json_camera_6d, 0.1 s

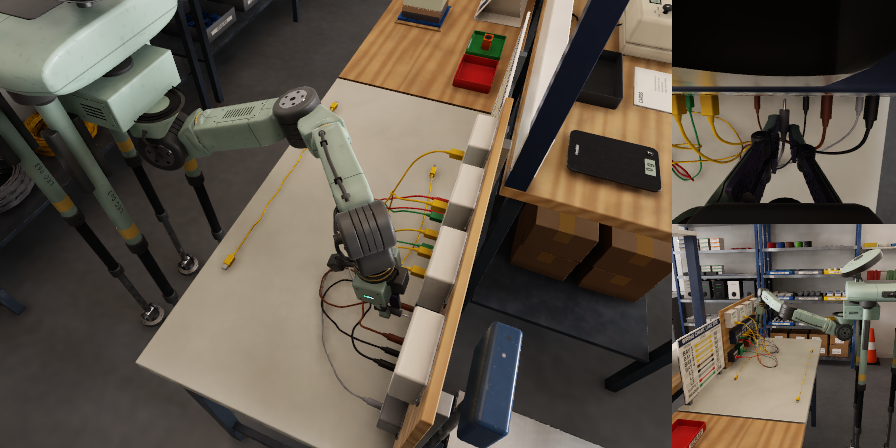R 93 150 759, 21 58 79, -37 79 -48, 12. Base. Camera 1664, 0 -61 -79
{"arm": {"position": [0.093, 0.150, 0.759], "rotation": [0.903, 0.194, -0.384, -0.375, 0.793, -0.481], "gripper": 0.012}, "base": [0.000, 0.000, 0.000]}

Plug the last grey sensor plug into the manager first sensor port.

{"arm": {"position": [0.098, 0.153, 0.758], "rotation": [0.904, 0.181, -0.386, -0.365, 0.798, -0.480], "gripper": 0.000}, "base": [0.000, 0.000, 0.000]}
